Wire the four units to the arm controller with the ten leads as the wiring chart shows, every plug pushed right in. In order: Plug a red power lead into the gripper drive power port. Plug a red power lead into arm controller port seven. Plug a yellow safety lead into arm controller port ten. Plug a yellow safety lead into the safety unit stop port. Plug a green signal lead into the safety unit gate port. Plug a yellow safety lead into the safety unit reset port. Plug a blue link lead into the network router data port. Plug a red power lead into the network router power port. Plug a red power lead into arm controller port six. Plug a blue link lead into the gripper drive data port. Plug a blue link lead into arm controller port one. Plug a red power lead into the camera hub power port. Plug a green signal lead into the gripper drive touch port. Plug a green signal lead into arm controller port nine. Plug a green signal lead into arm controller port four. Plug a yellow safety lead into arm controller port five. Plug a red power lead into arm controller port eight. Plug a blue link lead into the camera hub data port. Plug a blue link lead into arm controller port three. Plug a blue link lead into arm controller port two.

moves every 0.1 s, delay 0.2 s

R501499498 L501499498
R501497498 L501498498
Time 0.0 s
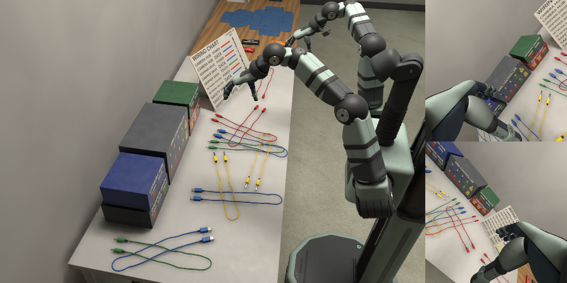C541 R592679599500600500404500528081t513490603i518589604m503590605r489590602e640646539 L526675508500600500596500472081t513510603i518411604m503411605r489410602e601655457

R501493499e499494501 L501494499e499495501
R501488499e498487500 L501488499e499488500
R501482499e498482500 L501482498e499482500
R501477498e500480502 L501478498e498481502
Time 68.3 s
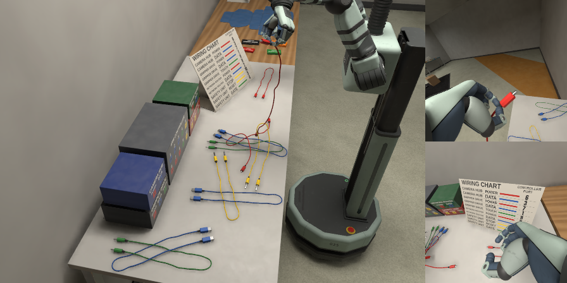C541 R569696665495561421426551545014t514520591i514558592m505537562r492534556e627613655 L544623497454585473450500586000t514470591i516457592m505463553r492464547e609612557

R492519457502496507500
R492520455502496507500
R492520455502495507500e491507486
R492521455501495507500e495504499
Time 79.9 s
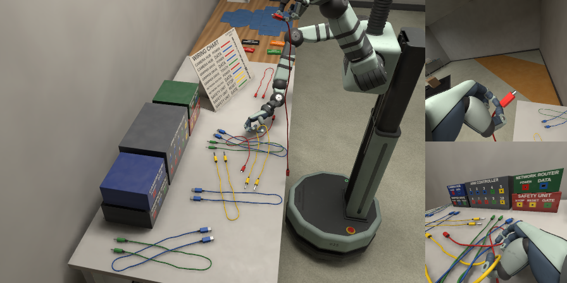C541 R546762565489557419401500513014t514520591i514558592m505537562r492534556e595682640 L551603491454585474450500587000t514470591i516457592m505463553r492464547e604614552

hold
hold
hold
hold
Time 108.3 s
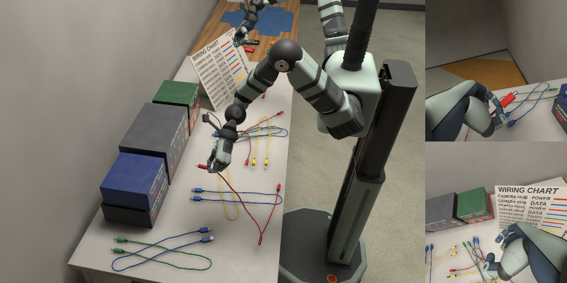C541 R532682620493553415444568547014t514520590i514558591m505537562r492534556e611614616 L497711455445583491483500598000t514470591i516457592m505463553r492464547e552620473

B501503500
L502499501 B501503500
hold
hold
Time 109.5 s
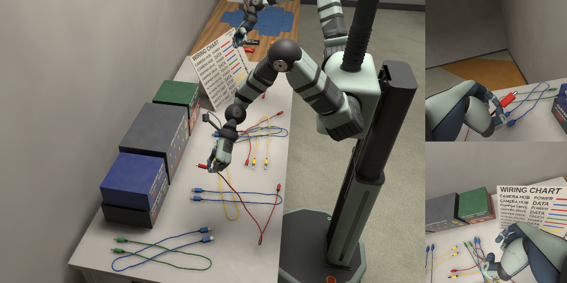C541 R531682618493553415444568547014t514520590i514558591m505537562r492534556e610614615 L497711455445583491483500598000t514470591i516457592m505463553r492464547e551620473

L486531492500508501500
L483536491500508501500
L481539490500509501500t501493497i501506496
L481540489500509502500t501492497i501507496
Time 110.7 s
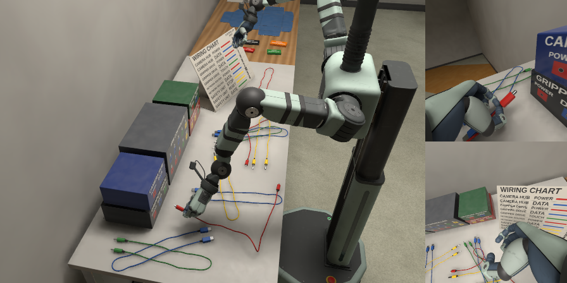C541 R531682618493553415444568547014t514520590i514558591m505537562r492534556e610614615 L474756446441580510517500599000t514470591i516457592m505463553r492464547e530656467

L485505502t502490495i502509494
L489502502500500500500t501493497i501506497m500499499
L493500502t501494497i501505497
L497500501m500500501r500500501
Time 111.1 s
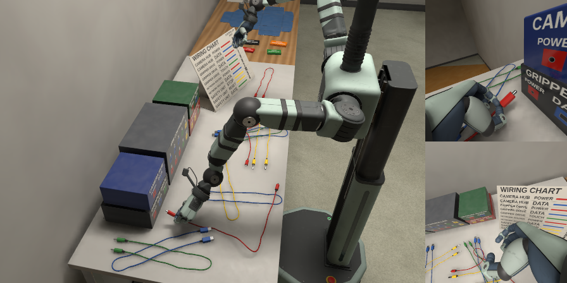C541 R531682618493553415444568547014t514520590i514558591m505537562r492534556e610614615 L467762446441580513520499598000t514470591i516457592m505463553r492464547e529663467

Lm500501501
hold
hold
hold
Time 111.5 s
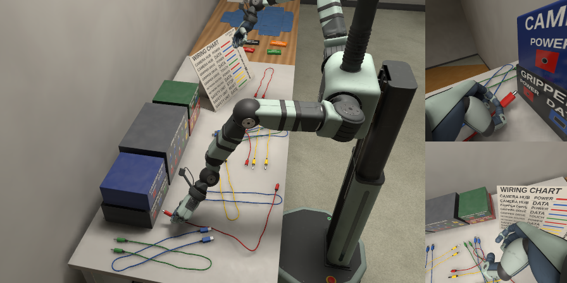C541 R531682618493553415444568547014t514520590i514558591m505537562r492534556e610614615 L464762447441580513521500598000t514470591i516457592m505462553r492464547e529665468

hold
L501500498
hold
hold
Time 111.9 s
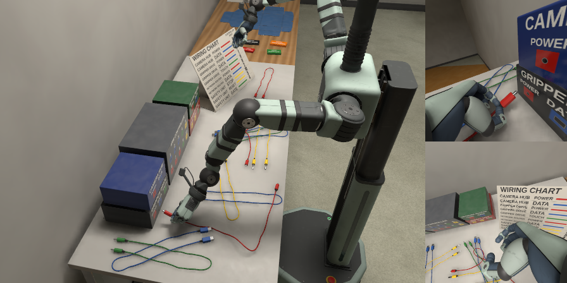C541 R531682618493553415444568547014t514520590i514558591m505537562r492534556e610614615 L464762447441580513521500598000t514470591i516457592m505463553r492464547e529665468

hold
hold
hold
L499502500499500498500
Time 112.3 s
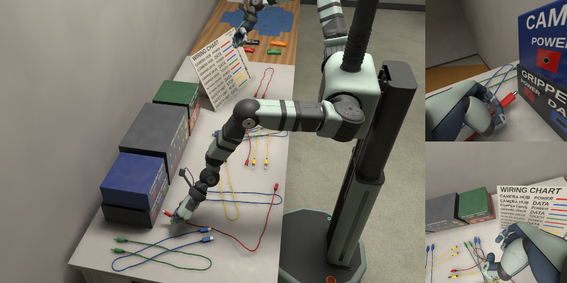C541 R531682618493553415444568547014t514520590i514558591m505537562r492534556e610614615 L464762447441580513521500598000t514470591i516457592m505463553r492464547e529665467

L497505500499500496500
L495507500499499494500
L494509500499499493500
L495508500499499493500
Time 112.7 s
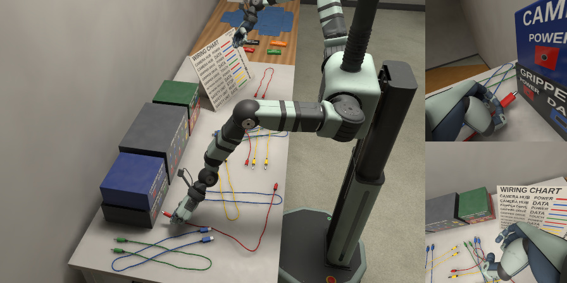C541 R531682618493553415444568547014t514520590i514558591m505537562r492534556e610614615 L464763447444582512521500598000t514470591i516457592m505463553r492464547e529666468

L497506500499499495500
L499503500499500497500
hold
hold
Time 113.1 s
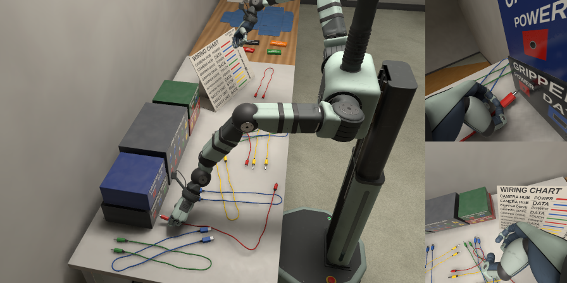C541 R530682618493553415444568547014t514520590i514558591m505537562r492534556e610614615 L461767447452587510519500598000t514470591i516457592m505463553r492464547e528670470

L498499500
L494499501
L494499502
L494498501
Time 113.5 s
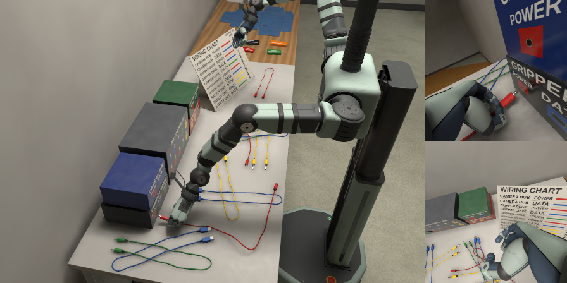C541 R531682618493553415444568547014t514520590i514558591m505537562r492534556e610614615 L461767447453588509519500598000t514470591i516457592m505463553r492464547e528671470

L495498501
L497498500
L498498500
Li501506496
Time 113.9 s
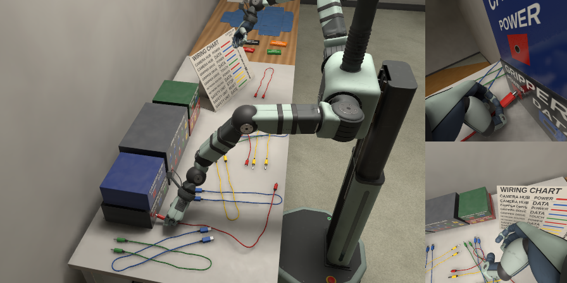C541 R531682618493553415444568547014t514520590i514558591m505537562r492534556e610614615 L458767448453588509519500598000t514470591i516456592m505463553r492464547e528673471

L499499500500500501500t502492496i502507495
Lt502491496i502508495
L500498500t502490495i502510494m500499499
L502498499t502489494i502510493r500500499
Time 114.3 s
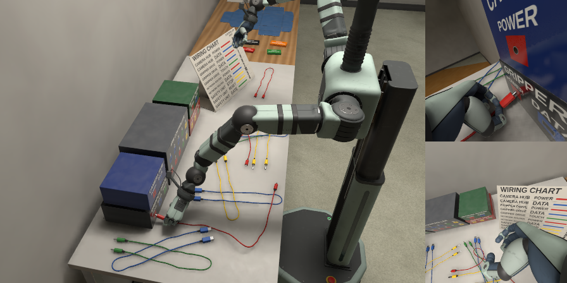C541 R531682618493553415444568547014t514520590i514558591m505537562r492534556e610614615 L457767448453588509519500598000t513470591i516456592m505463553r492464547e528673471

L504499498
L503501498t502491495i502509494
L500501499t502494497i501506496
L498500499i501505497
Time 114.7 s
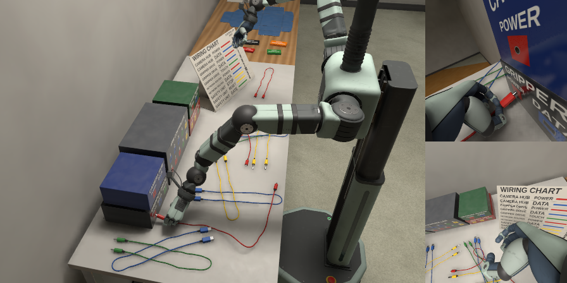C541 R530682618493553415444568547014t514520590i514558591m505537562r492534556e610614615 L458767448452587509519500598000t514469591i516456592m505462552r492464547e528673471

L497499500m500500501r500500501
Lt501494497i500506496
L498498501t502493497i501507496
Lt502492496i502508495
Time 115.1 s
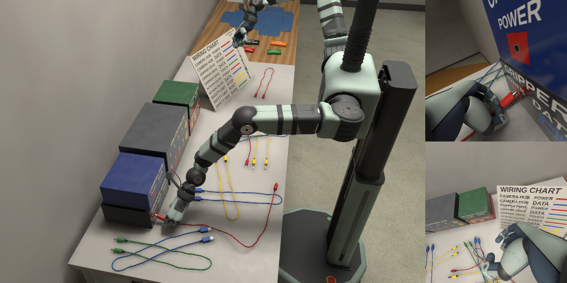C541 R531682618493553415444568547014t514520590i514558591m505537562r492534556e610614615 L457768448453588509519500598000t514470591i516456592m505462553r492464547e528674471

L499498500t502491495i502509494r500500499
Lt502490494i501510493m500500499
L502498499t503489494
L504499499
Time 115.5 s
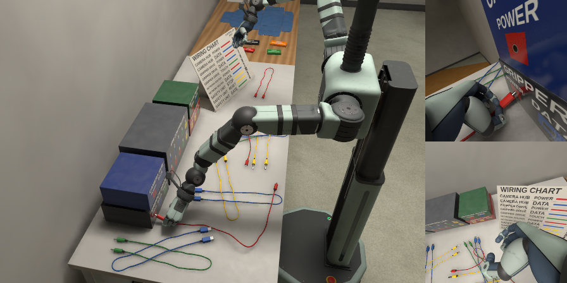C541 R531682618493553415444568547014t514520590i514558591m505537562r492534556e610614615 L457768448453588509519500598000t513469591i516456592m505462553r492464547e528674471

hold
L500499500t502492496i501508495
L498498500t502495498i501506497
L497498501t501494497
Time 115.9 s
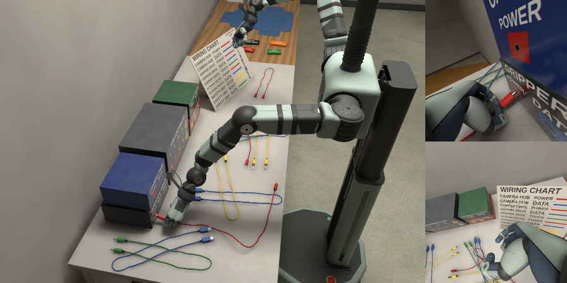C541 R531682618493553415444568547014t514520590i514558591m505537562r492534556e610614615 L458768448452587509519500598000t514469591i516456592m506462552r492464546e528673471

L497498501i500507496
Lt502492496i501508495
L498498501t502491496i500509494
Lt503490495i501510493
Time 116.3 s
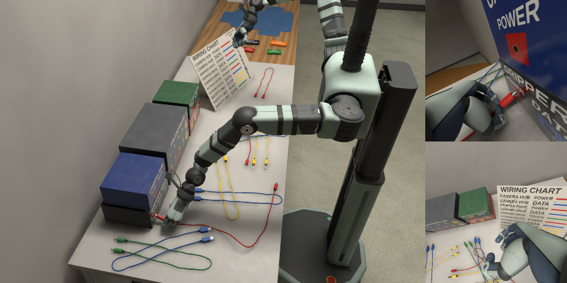C541 R531682618493553415444568547014t514520590i514558591m505537562r492534556e610614615 L457768447453588509519500598000t513469591i518456593m505462552r492464546e528674471

Li502511493
L500495501
L500492501
L500490502t503489494
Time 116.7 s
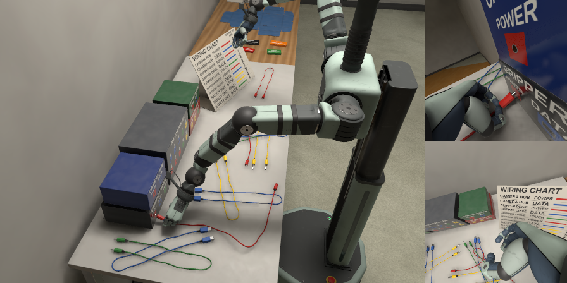C541 R531682618493553415444568547014t514520590i514558591m505537562r492534556e610614615 L457768448453588509519500598000t513469591i516456592m506462552r492464546e528674471

L501489503
L500489503
L499491502
L499493502
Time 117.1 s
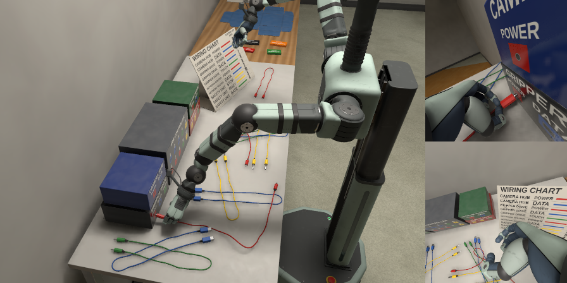C541 R531682618493553415444568547014t514520590i514558591m505537562r492534556e610614615 L458765448453588509519500598000t513469591i516456593m506462552r492464546e528671471

hold
hold
hold
L497499501t503484490i503516486m500501501r500500501
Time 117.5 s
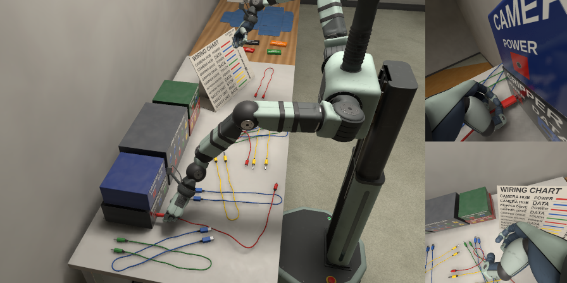C541 R531682618493553415444568547014t514520590i514558591m505537562r492534556e610614615 L458763448453588509519500598000t514469591i516456594m506462552r492464546e528669471

L496500501t504478485i504521481
L494499502i505521480
L492498504
L490497504m500499500
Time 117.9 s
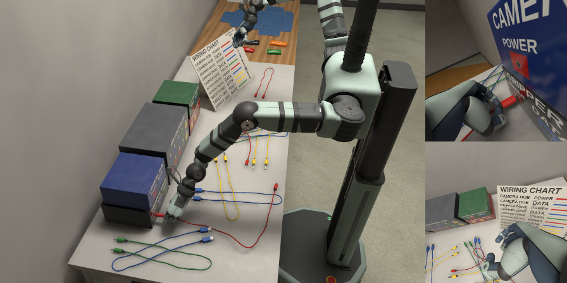C541 R531682618493553415444568547014t514520590i514558591m505537562r492534556e610614615 L458763448453588509519500598000t513469590i516456593m506463553r492464547e528669471

L490497505
L491497505
hold
hold
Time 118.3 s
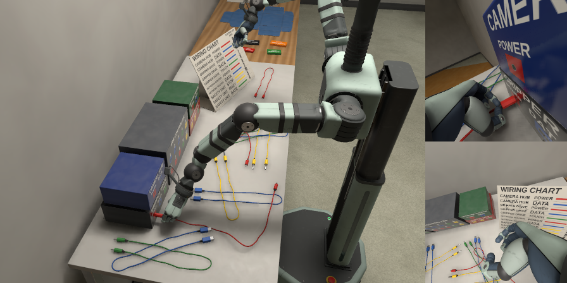C541 R531682617493553415444568547014t514520590i514558591m505537562r492534556e610614615 L456763448453588509519500598000t512469591i516456593m506462553r492464547e528671471

L493496504501501502500
L493496505501501503500
L492496506
L490496506
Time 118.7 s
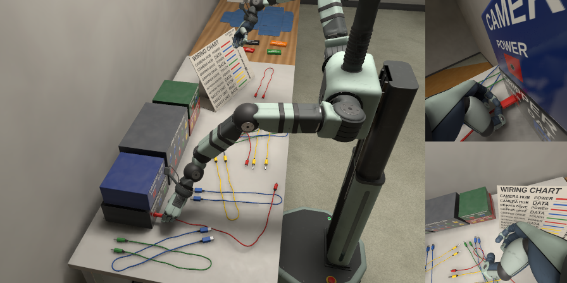C541 R531682617493553415444568547014t514520590i514558591m505537562r492534556e610614615 L456763449453588509519500598000t512469591i516456593m506462553r492464547e528671471

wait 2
L490496506
hold
L491496505
L496498501
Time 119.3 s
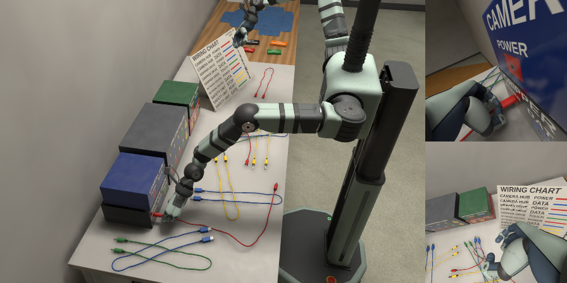C541 R531682617493553415444568547014t514520590i514558591m505537562r492534556e610615615 L456763449452588509518500598000t512469591i516455593m506462553r492464547e528672472

L500500498i505521481r500500499
L501500497t504485490i504514487m500500501r500501501
Lt503498497i501499495m500500504r500502505
Lt502509500i499488498m500501505r500501506
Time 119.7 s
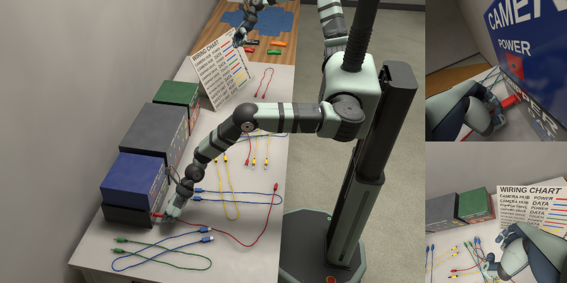C541 R530683618493553415445568547014t514520590i514558591m505537562r492534556e610614615 L456763448451587510519500598000t512469591i516456593m506462553r492464547e528670471

Lt501512501i498486499m500501507r500500506
Lt500511502m500501506r500501504
Lt500505501i499495501
Lt500501500i500500501
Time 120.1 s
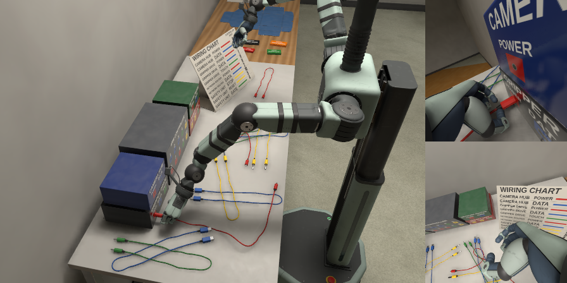C541 R531682618493553415444568547014t514520590i514558591m505537562r492534556e610614615 L456763448451587510519500598014t514479591i514442591m506463561r492466554e528670470

L502499500i500500501
L505496499
L508491498
L513483497
L518478495
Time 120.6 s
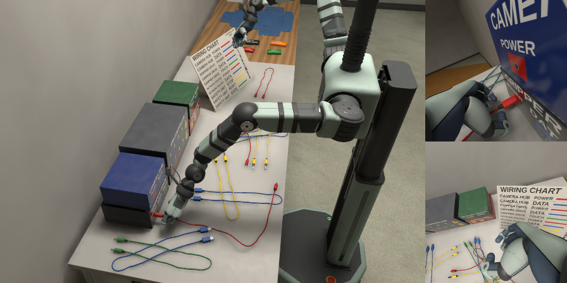C541 R530682618493553415444568547014t514520590i514558591m505537562r492534556e610614615 L457763448451587510520500598015t514480591i514442592m506463562r492467555e528669470

L520476494500502500500
L520477493500506500500
L519479491500511500500
L520482490501514500500
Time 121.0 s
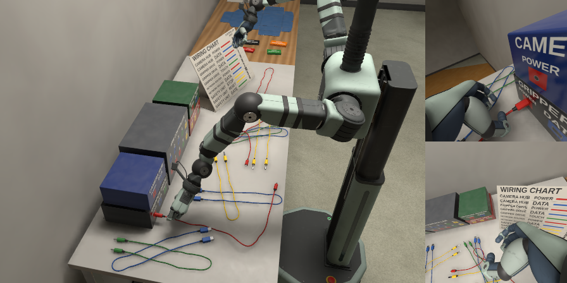C541 R531682618493553415444568547014t514520590i514558591m505537562r492534556e610614615 L463754446451587510521500598015t514480591i514441592m506463562r492467555e530657467

L523485488501516500500e513473478
L526487486501518501500e514476475
L530488485501518501500
L533489483501518500500
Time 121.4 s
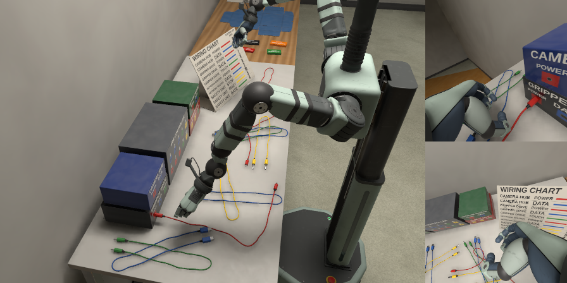C541 R531682618493553415444568547014t514520590i514558591m505537562r492534556e610614615 L473746443454586520540500592015t514480591i514441592m506463562r492467555e535644458

L536491482501518500500
L539492481501518500500
L541493480501518500500
L542494480502518501500
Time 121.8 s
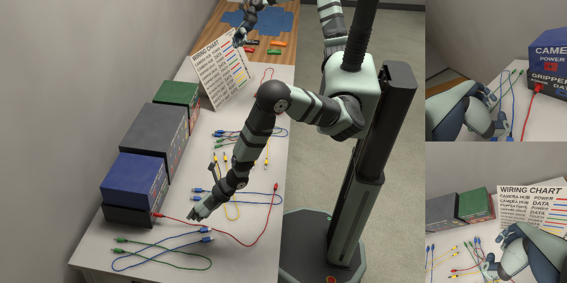C541 R531682618493553415444568547014t514520590i514558591m505537562r492534556e610614615 L487741436460586533564500577015t514480591i514441592m506463562r492467555e544635443

L542496480502518501500
L543497480501519501500
L544498479501519501500
L544500479501518500500
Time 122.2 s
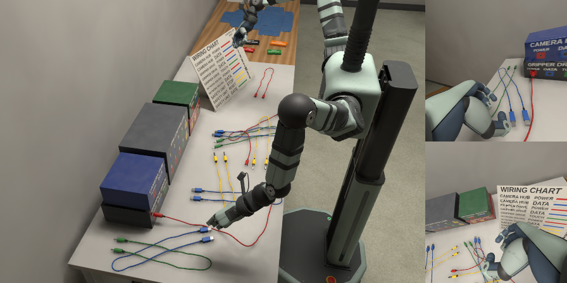C541 R531682617493553415444568547014t514520590i514558591m505537562r492534556e610614615 L506739427470585544582499558015t514480591i514441592m506463562r492467555e555635426

L543501479501518500500
L542502480502518500500
L541503481502518500500
L539504481501518500500
